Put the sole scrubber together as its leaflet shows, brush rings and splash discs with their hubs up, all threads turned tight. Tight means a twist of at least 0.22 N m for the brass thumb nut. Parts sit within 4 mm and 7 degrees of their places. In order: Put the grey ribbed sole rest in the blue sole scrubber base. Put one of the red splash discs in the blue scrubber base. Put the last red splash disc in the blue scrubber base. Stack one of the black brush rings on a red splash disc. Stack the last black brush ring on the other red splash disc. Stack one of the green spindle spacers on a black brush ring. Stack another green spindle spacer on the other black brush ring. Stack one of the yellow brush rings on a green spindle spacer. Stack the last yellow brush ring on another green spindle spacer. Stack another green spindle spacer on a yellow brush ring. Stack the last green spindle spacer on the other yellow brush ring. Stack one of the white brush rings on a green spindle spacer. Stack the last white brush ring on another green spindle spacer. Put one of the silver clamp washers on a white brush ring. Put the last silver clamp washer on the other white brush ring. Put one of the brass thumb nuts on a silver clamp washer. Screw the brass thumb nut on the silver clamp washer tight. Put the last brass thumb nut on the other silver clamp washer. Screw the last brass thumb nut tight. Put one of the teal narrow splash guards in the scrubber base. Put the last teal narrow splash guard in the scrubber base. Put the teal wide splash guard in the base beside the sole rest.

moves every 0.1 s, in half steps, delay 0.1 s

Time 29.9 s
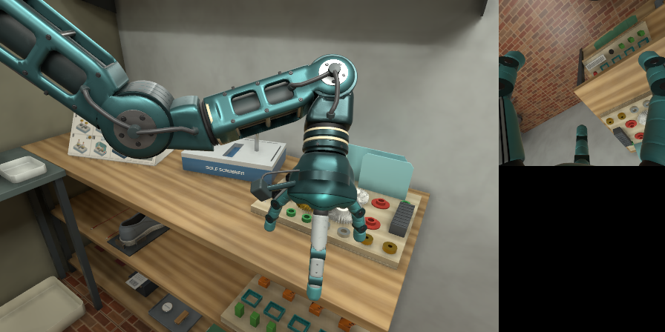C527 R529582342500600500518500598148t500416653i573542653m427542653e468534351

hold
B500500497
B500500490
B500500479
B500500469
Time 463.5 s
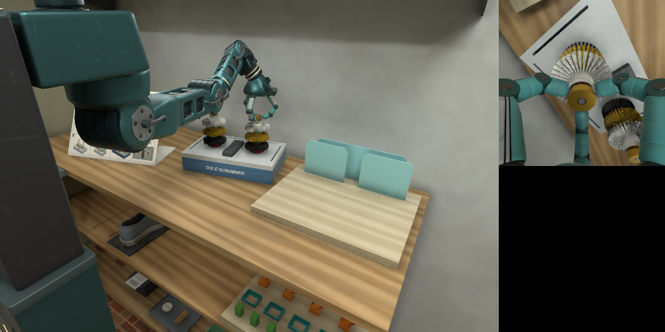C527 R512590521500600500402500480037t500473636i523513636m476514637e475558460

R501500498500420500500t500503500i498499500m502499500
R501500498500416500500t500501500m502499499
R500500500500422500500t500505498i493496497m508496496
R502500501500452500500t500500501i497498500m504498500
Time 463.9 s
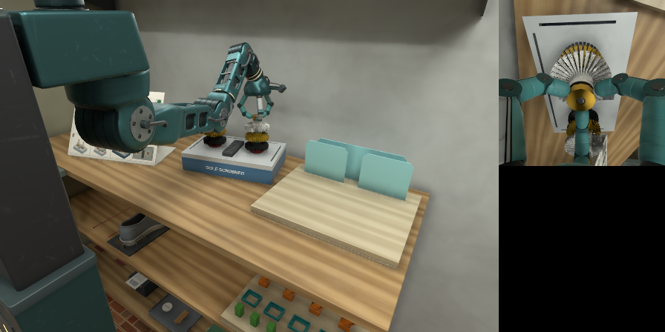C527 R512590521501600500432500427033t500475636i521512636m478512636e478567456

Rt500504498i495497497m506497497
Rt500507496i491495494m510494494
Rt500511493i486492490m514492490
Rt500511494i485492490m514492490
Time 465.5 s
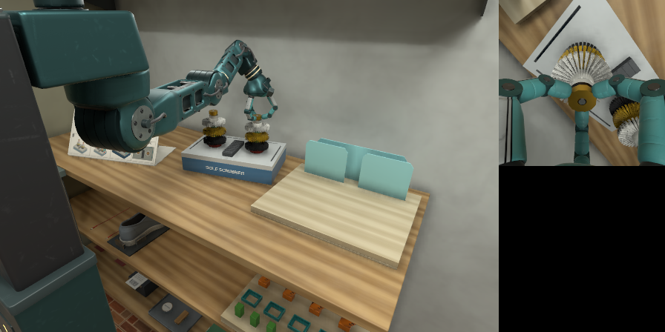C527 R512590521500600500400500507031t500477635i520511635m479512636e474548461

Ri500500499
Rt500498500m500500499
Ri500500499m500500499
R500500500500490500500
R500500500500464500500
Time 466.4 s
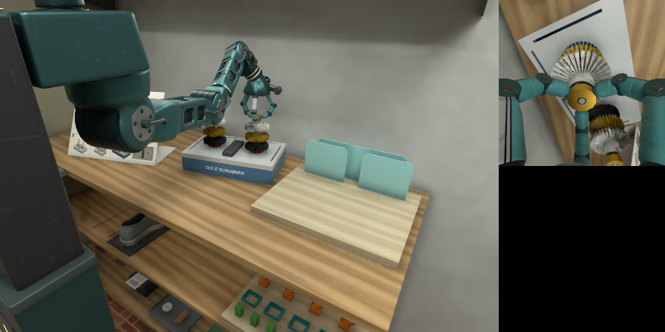C527 R512590521500600500412500453033t500476637i522513636m478513636e476564458

R501500498500470500500t500501499i497498499m501499499
Rt500504497i493496496m506497496
Rt500507496i489494494m510494493
Rt500511493i486492490m515492489
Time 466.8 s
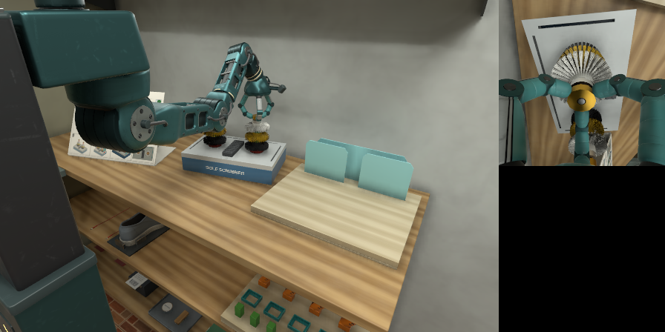C527 R512590521501600500419500441029t500478636i519511635m479512636e477566457

Rt500507496i491495495m510494493
R500498500500524500500t500507496i491495495
R500498500500562500500m510494494
R498498499500578500500t500507496i490494494m511493493
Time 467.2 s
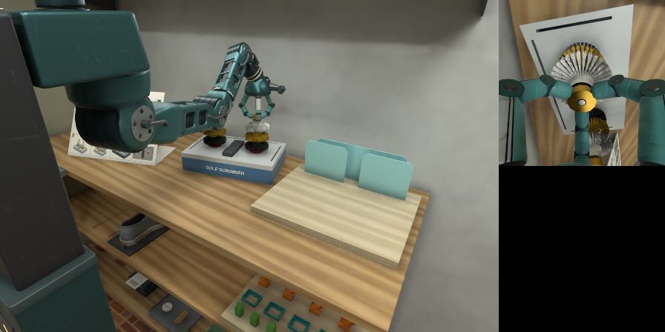C527 R513590521500600500408500460028t500479635i519511635m480512635e476562459

R498498499500572500500t500508495i488493492m513492491
R500498500500564500500t500511493i486492490m514492490
R502498501501546498500m515491490
R502498501
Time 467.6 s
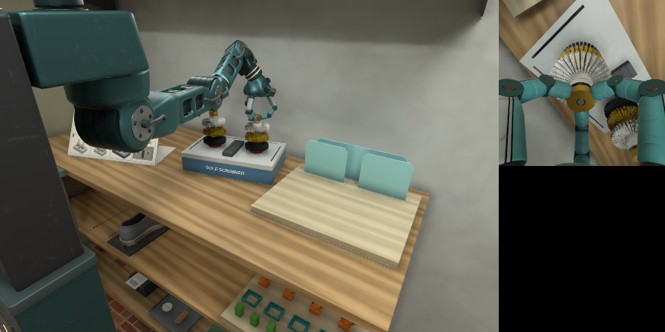C527 R512591521500600500400500505027t500479635i518510634m480512635e474549461

Rt500510494
R498498499500502500500
Rt500508495i487492491m514492491
Rt500504498i494496497m507496497
Rt500499500i499500500m501500500
Ri501500500m499500500
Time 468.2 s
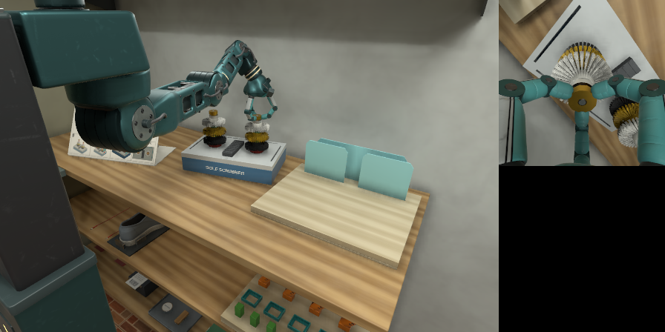C527 R512590521500600500400500506027t500479635i519511635m480512635e474548461

Rt500498499m499501499
Rt500498499i501501499m499501499
Rt500497500i502501500m498501500
Rt500498500i502501500m498501500
Ri502501500
Rt500498500m500500501
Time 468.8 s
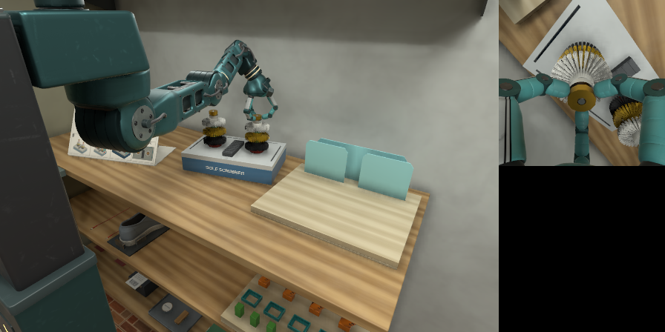C527 R512590521500600500400500507036t500474635i522513635m476514636e474548461

Rt500498501i502501501m500500501
hold
Rt500499501
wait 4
R502502501
hold
hold
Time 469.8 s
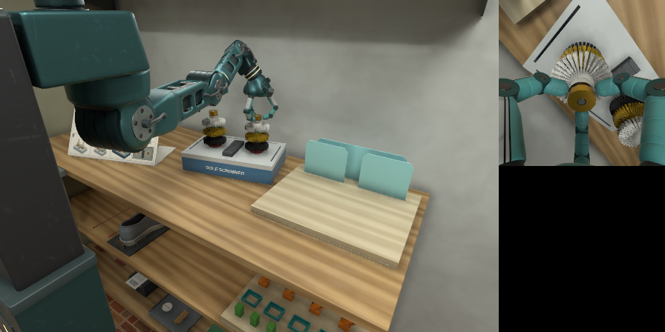C527 R512591521500600500400500507038t500473636i524514636m476514636e474548461

R500498500
R500498500500496500500
R500498500500472500500
R500500500500446500500
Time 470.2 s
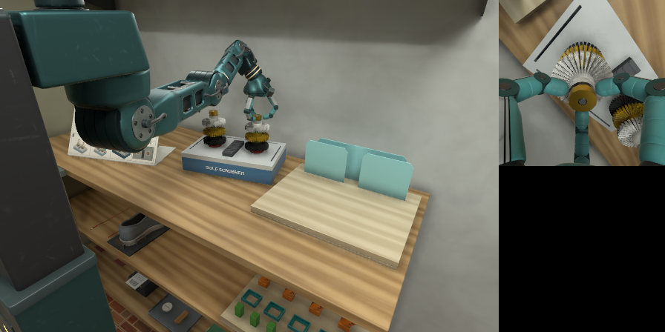C527 R512590521500600500400500498038t500473636i524514636m476514636e474552461

R500502500500434500500t500503500i499499500m502499500
R501502498499420502500t500505500i496498500m504498500
R501500498500410500500
R503498499500438500500t500499500i499500500m501499500
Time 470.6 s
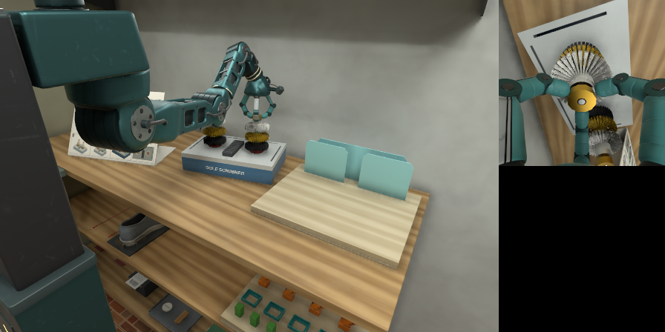C527 R512590521500600500418500442032t500477636i521512636m479512636e477565458

R501500498500476500500t500502498i496497497m506497496
R500500500t500506496i491495494m511494493
Rt500509495i489494493m513493492
Rt500507497i491495495m511494494
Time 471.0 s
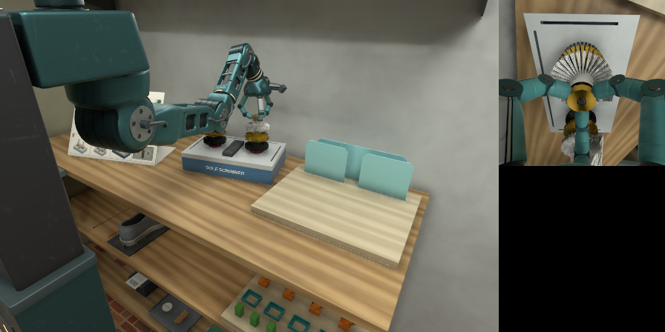C527 R512591521500600500425500434028t500478635i519511634m480511635e478567457

R503498499500504500500
R501498498500528500500t500506497
R500498500500554500500t500508496i490494494m513493492
R500498500500566500500t500509494i488493492m514492490
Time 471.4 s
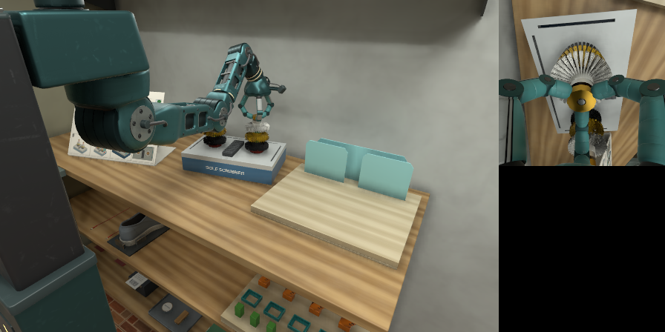C527 R512591521500600500413500451027t500479635i519511634m480512635e476564458

R498498499500568500500t500509494i486492490m516491488
R498498499500566500500
R501498498500564500500t500510494m514492490
R503498499501546498500i487493492m514492491
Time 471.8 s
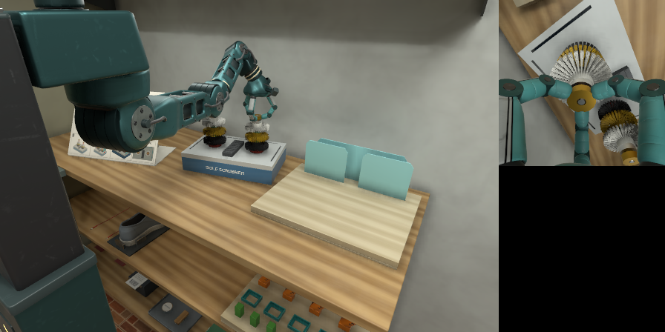C527 R512591521499600500400499497027t500477635i518510634m481511634e474552461

R504498499501522498500
hold
hold
hold
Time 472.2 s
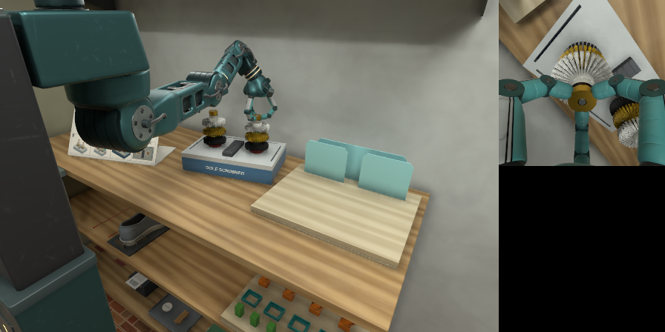C527 R512591521500600500400500506027t500479635i519511634m481511635e474549461

Rt500504497i493496496m507496496
Rt500499500i499500500m501500500
Ri501500500m499500500
Rt500498500m499500500
Rt500498500i501501500m499500500
Rt500497500i502501500m499501499
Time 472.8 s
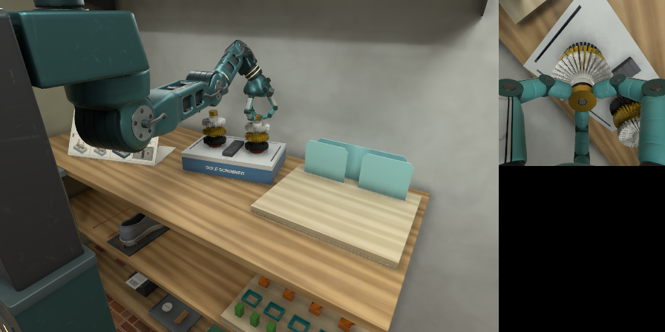C527 R513590521500600500400500507032t500476635i521512635m478513636e474548461

hold
Ri502501499m499501499
Ri501500500
Rt500499500
Rt500498501i501500501m500500501
Ri501501501m499500501
Ri501501501
Rt500499501m499500501
hold
R500486500t500497501i503502501m498501501
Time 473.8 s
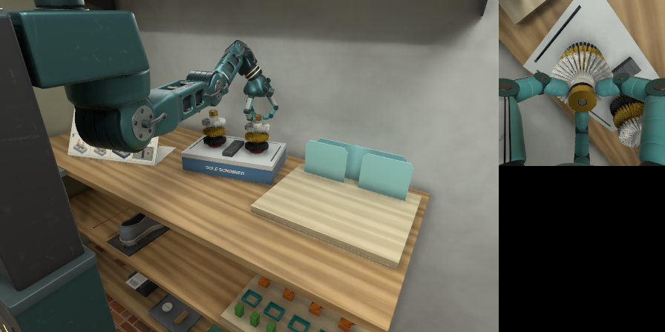C527 R512590521500600500400500507038t500472636i524514636m476514636e474548461

R500464500503500499500t500497500m498501500
R504454495505506498500
R510458489507514498500t500502500i499500500m501500500
R523476483512530496500t500507500i496497500m504498500
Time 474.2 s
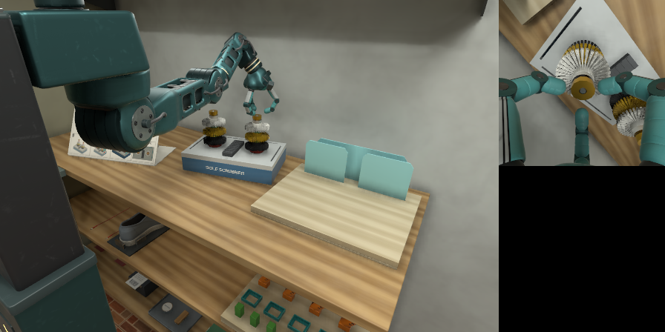C527 R513582520502600503401501512043t500470637i526515637m474515636e475546461

R536498477517546493500
R547516476521556495500i496497500m504498500
R555522482525560496500t500503500i496497500m504498500
R560526487526560499500
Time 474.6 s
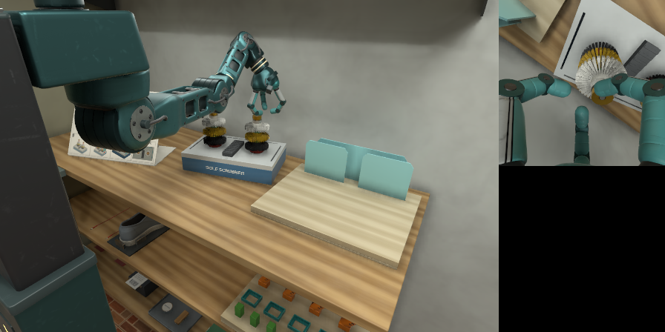C527 R523584516510598518413500550031t500477637i521512637m479512636e479554459

R564530493527562501500t500500499i497498499m503498499
R562532499529562502500t500504496i492495495m508495495
R557530501530560504500t500500499i498499499m502499499
R551532501533558508500t500503499i495497498m505497498
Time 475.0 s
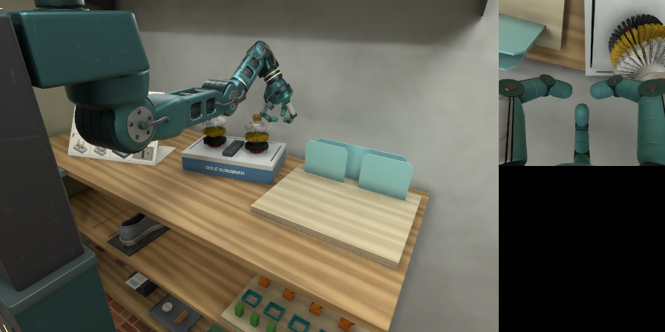C527 R537591515520593532445484582020t500480634i515509634m485509634e486553456

R545530499535558508500t500499503i503502503m497502503
R540530500535558510500t500499502
R535528502535556515500
R533522501536556519500
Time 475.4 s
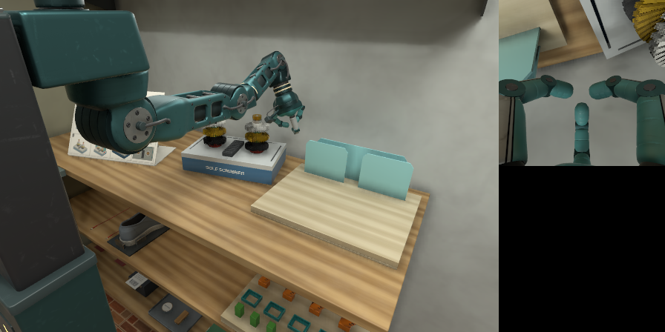C527 R546597516529585545486458589024t500479637i517510636m482510636e492556452

R530514498535554521500
R527508495532554524500
R524506492530554528500
R524498492530554530500
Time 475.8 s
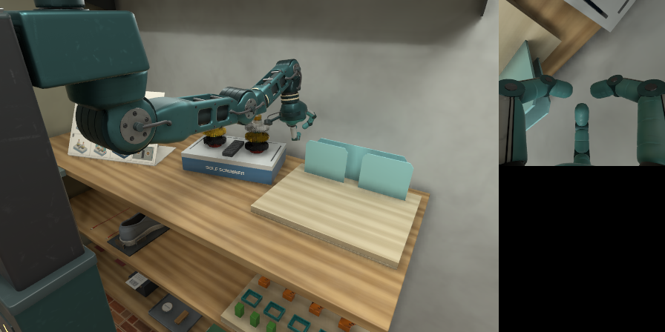C527 R553599515535578551531438572025t500478637i518510637m482510636e498557447

R523492489528552534500
R525482483526552535500
R525480477523552536500
R531482467521552537500
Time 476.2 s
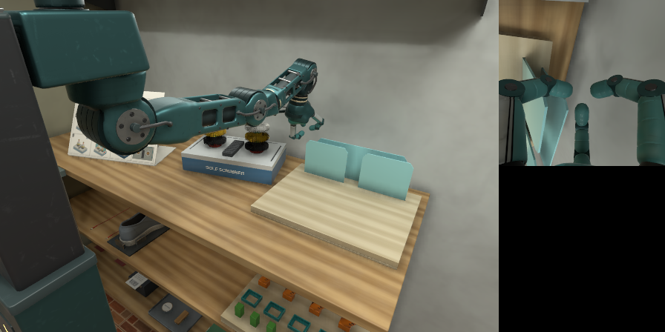C527 R558596512536577552570441539025t500478637i518510637m482510636e505556442

R538486452518552538500
R545500440516550540500
R548516430512548538500
R541524438508542531500
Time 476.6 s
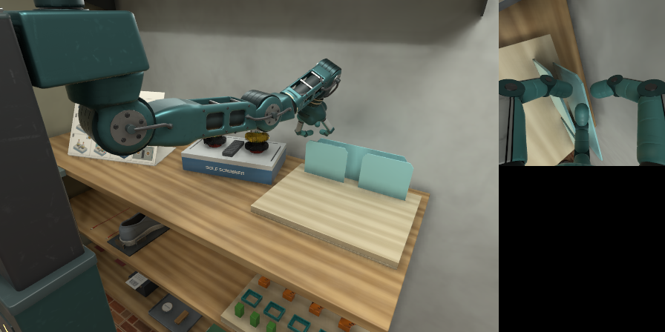C527 R567596499533582548593463500025t500478637i518510637m482510636e514557432

R530524458505530521500
R518516479502516511500
R506506494
hold
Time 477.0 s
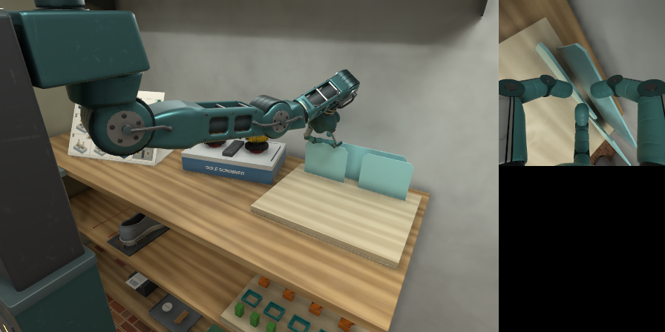C527 R572600493531584545595473486025t500478637i518510637m482510636e517557428

R498500499500500500500
R500500500
hold
hold
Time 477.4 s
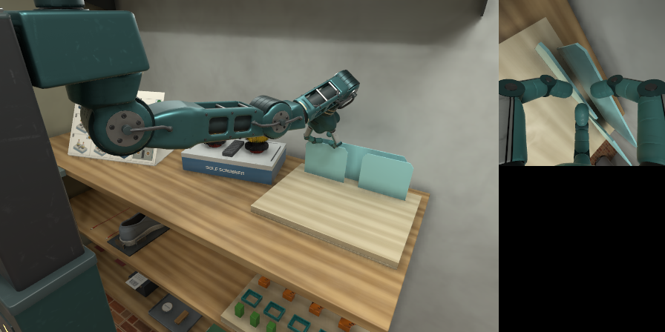C527 R572600493531584545595473485025t500478637i518510637m482510636e517558428

R500502500
R498514499
R498526499
R500532500
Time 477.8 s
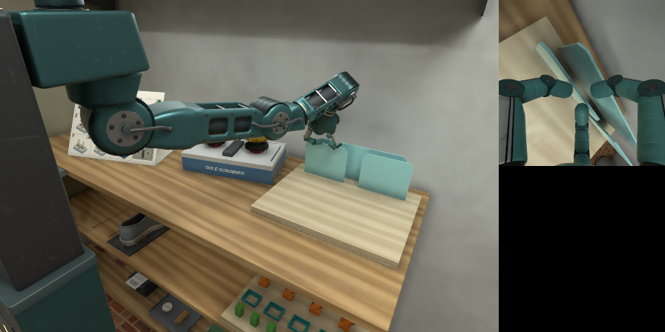C527 R571603493531584545595473486025t500478637i518510637m482510636e516560428

R500532500
R500528500
R500520500
hold
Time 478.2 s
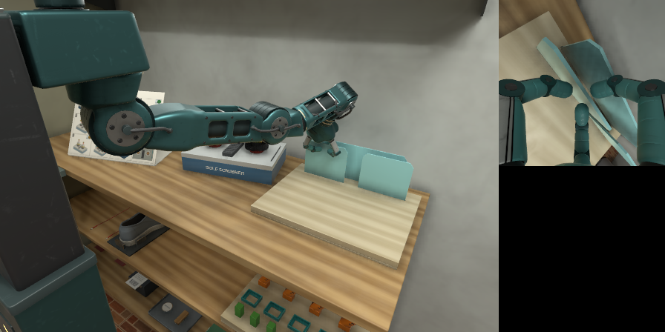C527 R571609493531584545595473486025t500478637i518510637m482510636e516562427

hold
Rt500504500i497499500m502499500
Rt500506500i496497500m504498500
R500502500
Rt500505500i495497500m504497500
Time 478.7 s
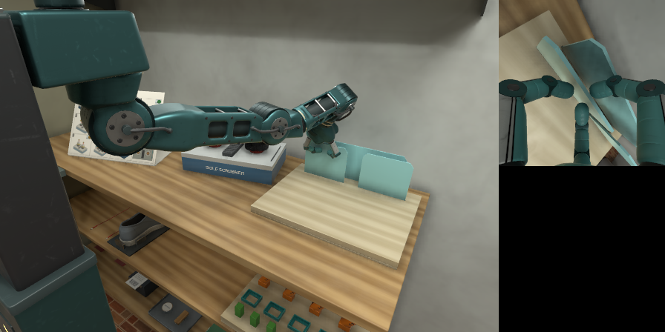C527 R571609493531584545595473486019t500483637i515509637m484509637e516562427

Rt500504500i495497500m504497500
Rt500504500i500500499m504497500
Rt500505500i500500499m504497500
R500500500t500505499m505497499
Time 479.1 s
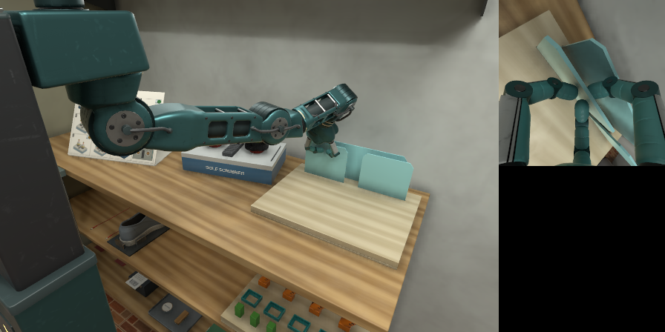C527 R571609493531584545595473486012t500487637i515508638m488507637e516562427

Rt500505500m505497500
Rt500505500m505497500
Rt500505500
Rt500502498i494497496m503498497
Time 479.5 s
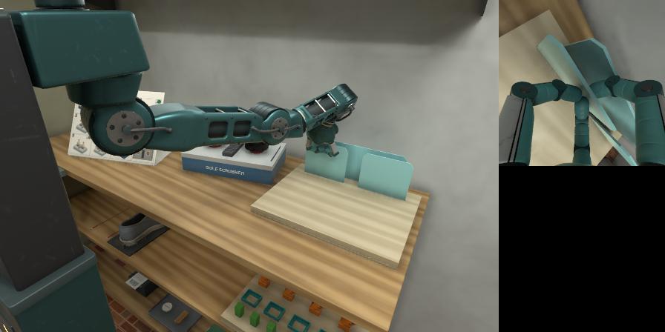C527 R571609493531584545595473486007t500492637i517510639m493504637e516562427

Rt500506493i487492490m509495491
Rt500511489i481489484m515491485
Rt500512490i480488483m516491485
hold
hold
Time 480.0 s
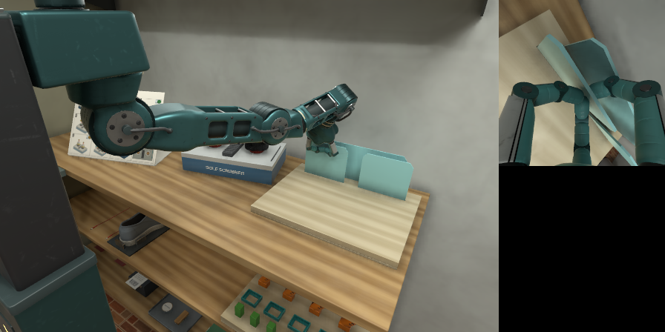C527 R571609493531584545595473486004t500493635i515509637m494503635e516562427

hold
hold
hold
R501498503
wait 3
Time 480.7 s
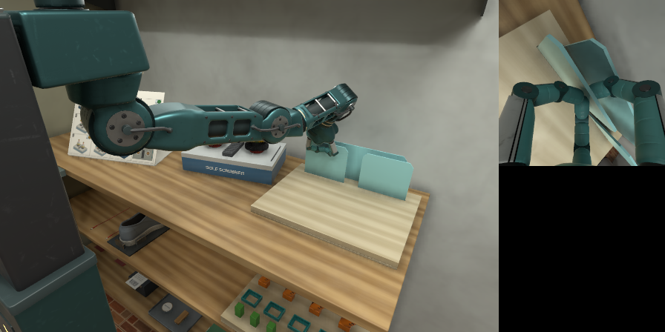C527 R571609493531584545595473486004t500493635i515509637m494503635e516561428

R499488497
R496478494
R492480487503502499500
R488488481505506498500
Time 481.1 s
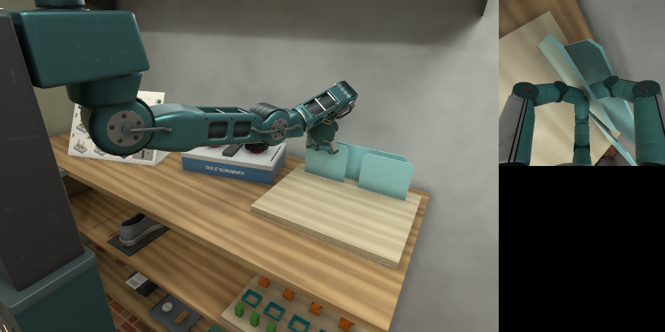C527 R571606492531584545595473486003t500493635i515508637m494503635e515565427

R482490472511512500500
R476488466515520499500i483490486
R472486460520524499500
R470486459522524499500
